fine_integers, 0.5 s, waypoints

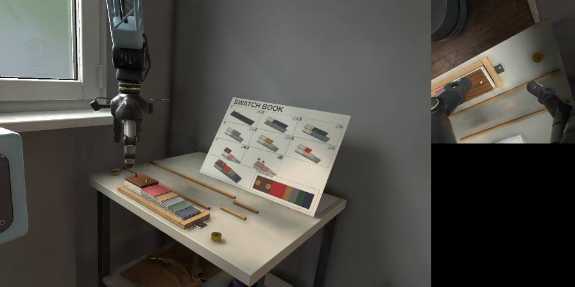R 662 312 898, -1 -1 -100, 64 77 -1, 93, tips 0 -65 176, 30 125 157, 0 51 178, -30 125 157. Camera 70 -338 1158, 83 50 -24, 53 -84 9
66231,31223,89798,-10586,-29498,162,9298,0,-6481,17598,3034,12478,15690,0,5147,17791,-3034,12491,15667

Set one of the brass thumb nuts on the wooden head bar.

67284,35946,88250,-1063,-31316,-22,5745,0,-4868,17600,3034,12479,15690,0,2921,17797,-3034,12506,15652
